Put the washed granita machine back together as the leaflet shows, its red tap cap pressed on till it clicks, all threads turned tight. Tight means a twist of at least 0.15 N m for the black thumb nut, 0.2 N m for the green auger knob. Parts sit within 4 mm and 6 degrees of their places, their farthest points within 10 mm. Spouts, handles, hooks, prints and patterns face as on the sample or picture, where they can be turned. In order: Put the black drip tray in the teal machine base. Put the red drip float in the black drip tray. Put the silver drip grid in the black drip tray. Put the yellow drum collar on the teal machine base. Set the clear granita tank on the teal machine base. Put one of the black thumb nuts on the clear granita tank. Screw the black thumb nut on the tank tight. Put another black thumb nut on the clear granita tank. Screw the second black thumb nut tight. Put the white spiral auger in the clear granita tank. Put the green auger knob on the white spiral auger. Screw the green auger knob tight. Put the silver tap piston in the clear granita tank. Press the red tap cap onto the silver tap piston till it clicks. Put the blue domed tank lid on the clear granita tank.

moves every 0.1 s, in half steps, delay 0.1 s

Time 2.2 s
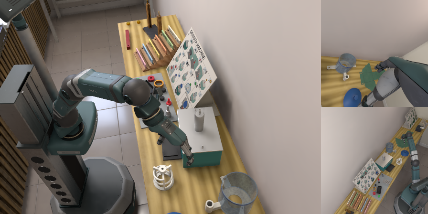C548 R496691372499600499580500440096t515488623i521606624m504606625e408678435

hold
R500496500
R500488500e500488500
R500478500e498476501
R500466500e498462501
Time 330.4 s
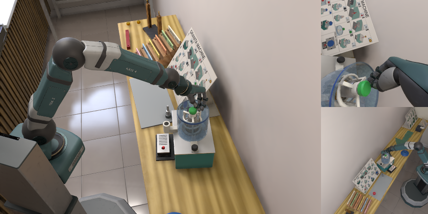C548 R524725447519595476579500562000t512544624i523548625m507552626e421628418

R503500497519528514500t504511495i500497498m496492496
R503498497521530513500t503505497i499500500m499494497
R503498497522530510500t504498500i501502501m501498499
R501498497521530508500
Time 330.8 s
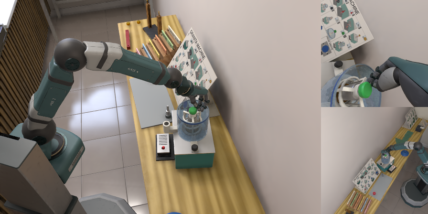C548 R524725447507599486589500545000t513544623i523548625m506552626e423628417

R501500497513522505500
R499500498505510502500t503501500
Rt505515493i498493497m499490495
R497502499500500500500t505516493i498492497
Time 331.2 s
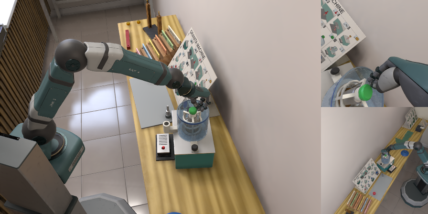C548 R525725447503600494594500534000t513544623i524549625m506553626e423629417

Rt504508496i499496498m499494497
Rt502498500i500501500m501499499
Rt502497501m501500500
Ri500501501
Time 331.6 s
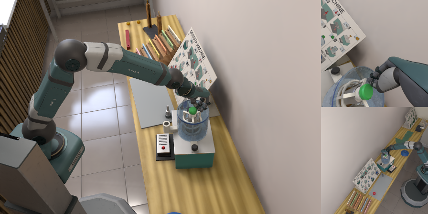C548 R524725446502600494594500534000t514546621i524549625m505551625e423629417

Rm499499500
Rt501495501i501503501m500502500
R498498501t501485502i502511501m500512501
Rt501476502i501519501m500519501
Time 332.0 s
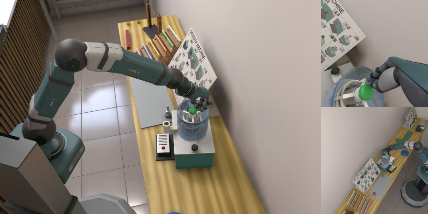C548 R524725446503600494594500534000t514545622i525551626m505553626e423629417

R497498499t501474502i500518500m501520500
R496502500492488497500t501472502i499516499
R490504502479470492500t501471503m501505499
R486506502470458487500t501470504i499504499
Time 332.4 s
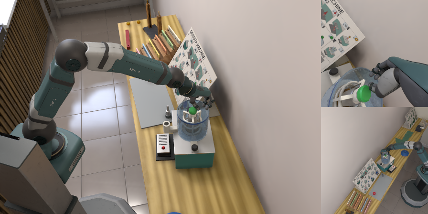C548 R526724447505599491592499539021t515536620i525571626m506573626e423628417

R484506503470456485500t501478505i499495499m500497499
R483508501477468488500t503491505i499494500m500494500
Rt506499503
R494508502497496499500i500495500m500495500
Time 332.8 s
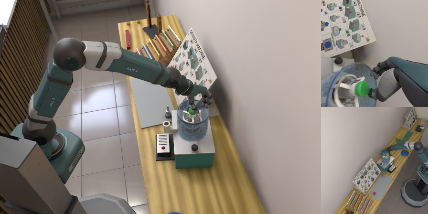C548 R525724446518596477580499560033t508522623i524569625m506571625e421628418

Rt507506501i500494500m500494500
R497508503t507507500i500494499m500494499
Rt507507500i500494500m500494500
Rt507506500i500495500m500494500
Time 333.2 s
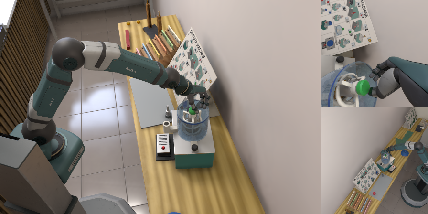C548 R524724446519595476579500562021t508527624i524563625m506564626e421628418

Rt507505500i500496500m500495500
Ri500495500m500494500
Rt506503501i500495500m500494500
R498506501506508504500t506502501i500495500m500495500
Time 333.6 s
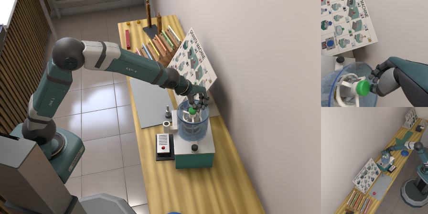C548 R524724446519595476579500562007t510535623i524557625m506558626e421628418

R500504500513520510500t505502502i500494500m500495500
R501504497518528512500t505502501
R501504497521530513500t504502501
R499502498520530511500t504500500i499498499m500498499
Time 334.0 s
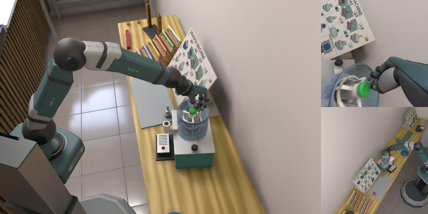C548 R525724446512598482585499552000t511541624i524552626m506552626e422628417

R499502498519530509500t505510497i498494498m499492496
R498502496516522506500t506522490i496489495m499486492
Rt507533482i495483491m498480488
Rt506528485i496486493m499483490
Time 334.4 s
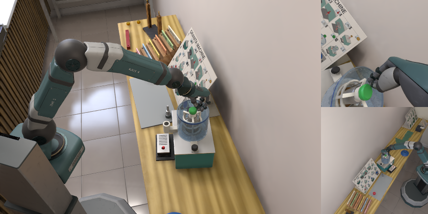C548 R524725447503600493594500535000t513544623i523548625m506552626e423629417

R500500500500500500500t506519490i498491495m499487492
Rt505510495i500496498m499491495
Rt504502498i501500500m499495498
Rt502496500i501503501m497498499
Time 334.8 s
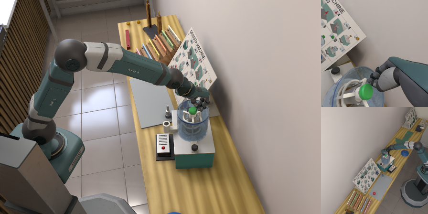C548 R524725446502600494594500534000t514546622i523547624m509552626e423629417

Ri501503501
hold
Rt502494501i501504501m500502500
R499498498t501484502i502513502m500512501
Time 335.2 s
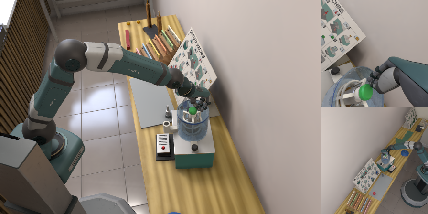C548 R524725446502600494594500534000t514544621i525550625m506552626e423629417

Rt501476502i501520501m500519501
R498500501t501475503i501519501m500520500
R494504501492488497500t500474503i500514499
R488504503479470492500t501472504i498507499m500506499
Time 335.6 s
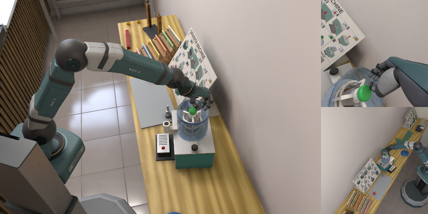C548 R525724447503600494594499534015t515538620i526567627m506569627e423629417

R486504502472458486500t500470504
R484504503470456485500t500477506i498495500m501498500
R483508501477468488500t501491505m501495500
Rt505499503i499494500m501494500
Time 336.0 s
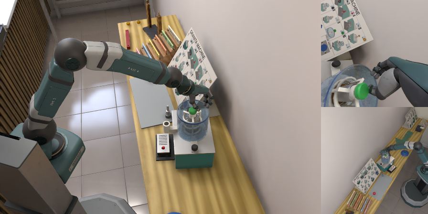C548 R526724446515597479583499556030t510528622i524573626m506574626e422628417

R493508503497496499500t507506500i500493499m500494499
R497508503t507507500i500493499m500494499
Ri500494500m500494500
Ri500495500m500495500
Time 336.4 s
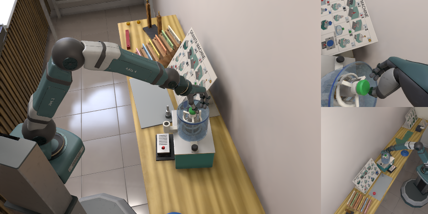C548 R524724446519595476579500562022t508528624i524564625m507566625e421628418

Rt507503501i500496500m500495500
Rt506503501i500495500m500495500
Rt506503501i500495500m500495500
Rt506504501i500495500m500495500
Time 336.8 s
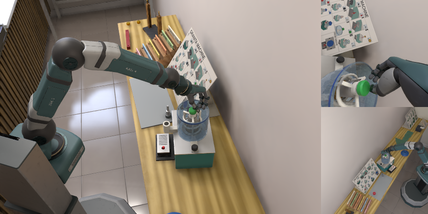C548 R524724446519595476579499562010t509535624i524558625m507560625e421628418

R500506500506508504500t505504501i500494500m500495500
R500504500513520510500t505503501i500495500m500495500
R501502497519528514500t504504501m500495500
R501502497521530513500t504505499i499496499m500496499
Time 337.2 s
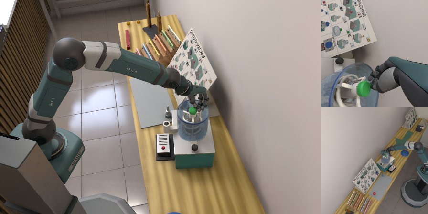C548 R524724447513597480584500555000t512542624i524552626m507554626e422628418

R501502497520530511500t505517493i497491496m499490495
R501502497519530509500t506526487i496487494m498485492
R501500497515522505500t506529485i496486493m498484491
R501500497507510501500t505520491i498491496m498488494
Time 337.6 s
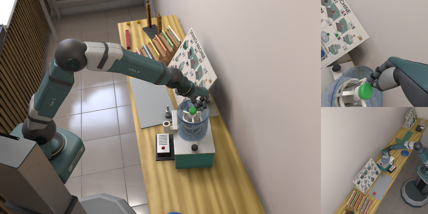C548 R524725447503600492593500536000t513546623i523548625m508553626e423629417

Rt504511495i499495498m497492496
Rt503502498i501499500m499496498
Rt503498499i501501500m499498499
Ri501501500
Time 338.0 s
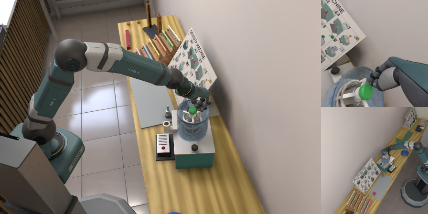C548 R524725446503600494594500534000t513546623i524549625m505553626e423629417

R498500501t502499500
Rt503508497i499496499m500495497
Rt504519492i497491496m499489494
Rt504513495i498495498m500494496
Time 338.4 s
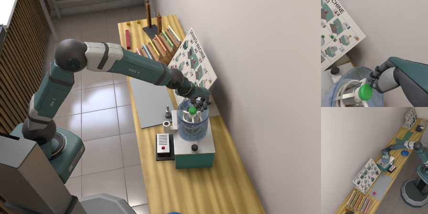C548 R524725446503600494594500534000t514545622i525550625m505553626e423629417

R500498500t502493500i500509501m501508500
Rt501474503i501521502m501520502
Rt500470503i501521502m500519502
R498500501492488497500t500473503i501516500m501517501
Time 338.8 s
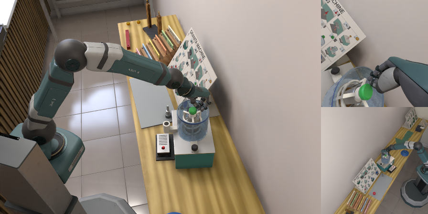C548 R524725446503600494594499534000t516544621i525556626m505558625e423629417

R492504501480470493500t499473503i499510499
R486504502473458488500t500471504i498505499
R484506503470456485500t500479505i499497500m501497500
R486508502477468488500t502492504i499494500m500495500
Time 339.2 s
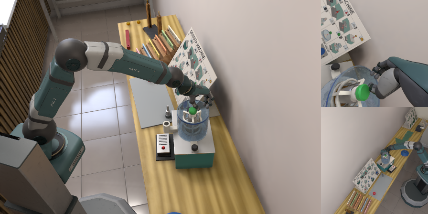C548 R526724447510598484587499549024t513535620i525573626m506574626e422628417

R487510501489484494500t505498503m500495500
Rt506501502i499493500m500494500
Rt506501502i500494500m500494500
Rt506502501i500494499m500494499
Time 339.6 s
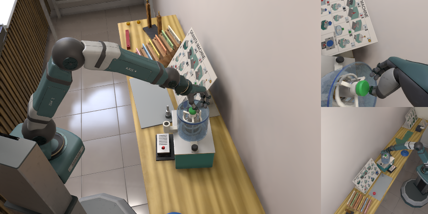C548 R525724446520595476579500562021t509531623i524566626m506568626e421628418

Rt506502501i500493500m500494500
Rt506503501i500494500m500494500
Rt505503501i500495500
Rt505503501i500493500m500494500
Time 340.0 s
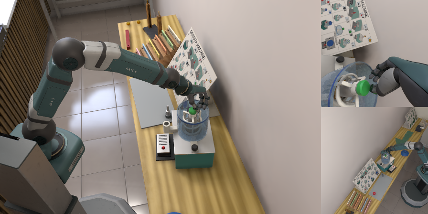C548 R524724446519595476579500562011t510534624i524559626m506561626e421628418

Rt505504501i500494500m500494500
R498504501506508504500t505504501i500494500m500494500
R500504500513520510500t505504500m500494499
R502504499519528514500t505505498i499495498m500496498
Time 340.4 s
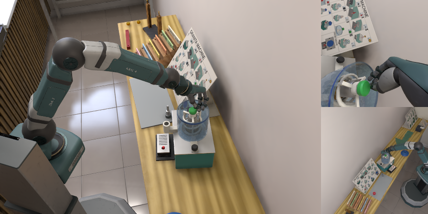C548 R524724446517596478581499559000t511541624i524552626m506554626e422628418

R501502497521530513500t505517493i497490496m499490495
R500500496522532510500t506528486i495486493m499484491
R500500496521530508500t507533482i495484492m498482490
R501500497513522505500t505525487i496489494m500486492
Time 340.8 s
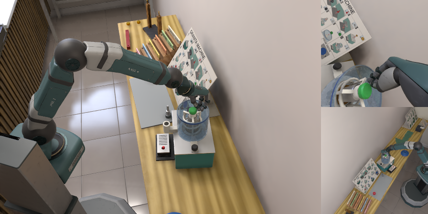C548 R524725447505599490592500540000t513547622i523547624m505551625e423629417

Rt504515493i498494497m500491495
Rt503506497i500497499m500494497
R500500500500500500500t503498500i502501501m501498499
Rt502495500i501502501m502500500
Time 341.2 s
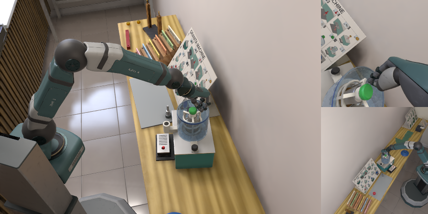C548 R524725446503600494594500534000t513548622i523547624m504551625e423629417

Rt501497500i501502501
Rt501498500
hold
Ri501502501m499500500
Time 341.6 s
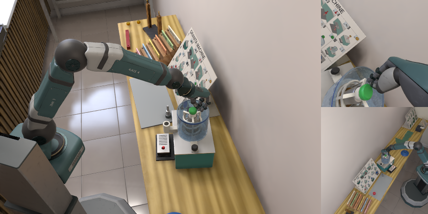C548 R524725446503600494594500534000t514545622i525549625m506552626e423629417

Rt500495501i501505501m499503500
R500498500t500485502i502512502m500512501
Rt500476502i502520502m500516501
R497498499t501475502i501521501m501519500
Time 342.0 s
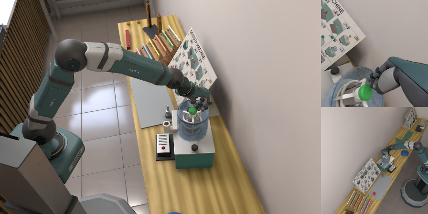C548 R525724447503600494594499534004t514541621i526557628m505562626e423629417

R494502501492488497500t501474503i501516499
R490504502479470492500t502472503i499510498
R486504502472458486500t502470504i498504499m501502500
R486506502470456485500t501478505i498496499m501498500
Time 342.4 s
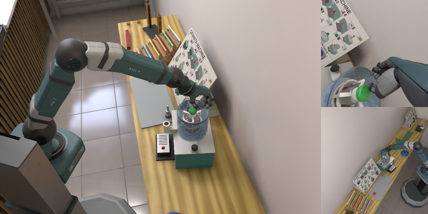C548 R526724447511598484587498549023t515535620i525573626m506574626e422628417

R485508500477468488500t500491505i498492500m501494500
Rt501494504
Rt502496503i500493500m500494500
Rt502496502i500493499m500494499
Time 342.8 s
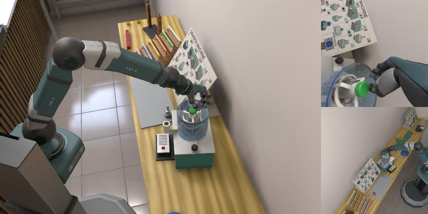C548 R525724447519595476579499561016t513537622i524566626m507569626e421628418

Rt502497502i500493499m500494499
Ri500493500m500494500
Rt503498502i500495500
R496508500t503498502i500495500m500496500
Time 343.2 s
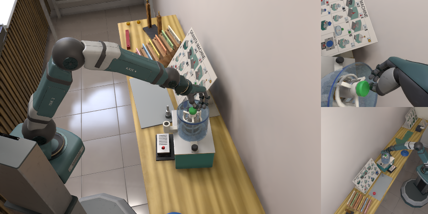C548 R525724447519595476579499561006t512539622i524558626m507562625e421628418

Rt503499502i500494500m500495500
Rt503500502i500495500m500495500
R498506501504508505500t503500501m500495500
R500504500513520510500t503502501m500495500
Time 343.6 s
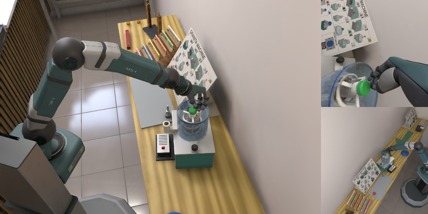C548 R524724447518596477580499560000t512542623i524551626m507556625e421628418

R501504497518528512500m500495500
R501502497520530511500t503504499i499496499m500497499
R501500497520530511500t504516493i497491496m499491495
R501500497519530509500t506528485i495485492m498485490
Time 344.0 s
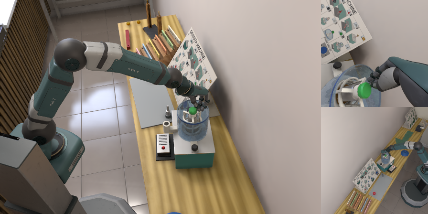C548 R524725447508599486589499545000t513544624i524550626m507554626e422628417

R501500497514522507500t506528485i496486493m498485491
R501500497t504519491i497492496m499489494
Rt503509496i498499500m498493497
Rt503500500i501501501m498497499
